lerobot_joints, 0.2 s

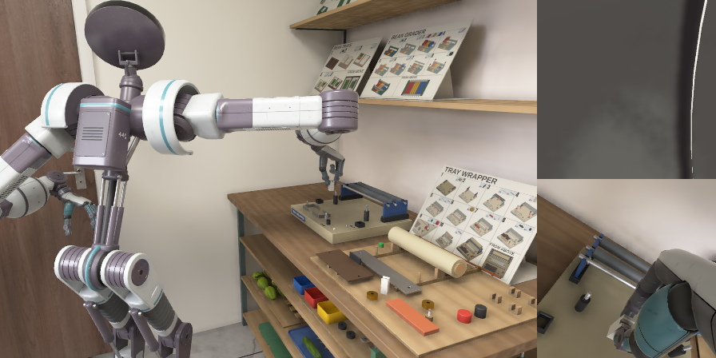R joints 56 93 -48 118 48 -75 92, 555 -619 992, 0 0 -100, 55 -84 0, 3, tips 21 42 153, 24 74 155, 9 56 79. L joints -25 31 34 130 98 -102 -63, 154 340 845, -37 -28 -89, -25 95 -19, 93, tips 21 -1 153, 30 -115 154, 6 -115 154. Torso joints 495. Base. Camera -1045 -810 1397, 93 27 -24, 28 -96 -2
{"right_j1.pos": 55.7, "right_j2.pos": 93.4, "right_j3.pos": -48.1, "right_j4.pos": 117.8, "right_j5.pos": 48.2, "right_j6.pos": -75.2, "right_j7.pos": 92.3, "right_grip.pos": 3, "right_thumb_x.pos": 21.5, "right_thumb_y.pos": 41.5, "right_thumb_z.pos": 153.1, "right_index_x.pos": 23.8, "right_index_y.pos": 74.4, "right_index_z.pos": 154.7, "right_middle_x.pos": 8.8, "right_middle_y.pos": 56.1, "right_middle_z.pos": 78.6, "left_j1.pos": -25.3, "left_j2.pos": 30.6, "left_j3.pos": 33.9, "left_j4.pos": 130.2, "left_j5.pos": 97.9, "left_j6.pos": -102.4, "left_j7.pos": -62.7, "left_grip.pos": 78, "left_thumb_x.pos": 21.5, "left_thumb_y.pos": -1.3, "left_thumb_z.pos": 153.1, "left_index_x.pos": 29.8, "left_index_y.pos": -114.8, "left_index_z.pos": 154.5, "left_middle_x.pos": 6.0, "left_middle_y.pos": -114.6, "left_middle_z.pos": 154.4, "t1.pos": 494.7, "forward.pos": 0.0, "left.pos": 0.0, "turn_left.pos": 0.0}

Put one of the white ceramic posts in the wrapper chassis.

{"right_j1.pos": 56.6, "right_j2.pos": 84.6, "right_j3.pos": -46.2, "right_j4.pos": 115.1, "right_j5.pos": 44.0, "right_j6.pos": -80.5, "right_j7.pos": 90.4, "right_grip.pos": 0, "right_thumb_x.pos": 23.4, "right_thumb_y.pos": 54.4, "right_thumb_z.pos": 149.1, "right_index_x.pos": 25.8, "right_index_y.pos": 61.3, "right_index_z.pos": 150.7, "right_middle_x.pos": 8.8, "right_middle_y.pos": 56.2, "right_middle_z.pos": 78.7, "left_j1.pos": -25.3, "left_j2.pos": 30.6, "left_j3.pos": 34.0, "left_j4.pos": 130.1, "left_j5.pos": 97.9, "left_j6.pos": -102.4, "left_j7.pos": -62.7, "left_grip.pos": 78, "left_thumb_x.pos": 21.7, "left_thumb_y.pos": -1.6, "left_thumb_z.pos": 152.7, "left_index_x.pos": 29.8, "left_index_y.pos": -114.6, "left_index_z.pos": 154.1, "left_middle_x.pos": 5.9, "left_middle_y.pos": -114.8, "left_middle_z.pos": 154.4, "t1.pos": 494.7, "forward.pos": 0.0, "left.pos": 0.1, "turn_left.pos": 0.0}
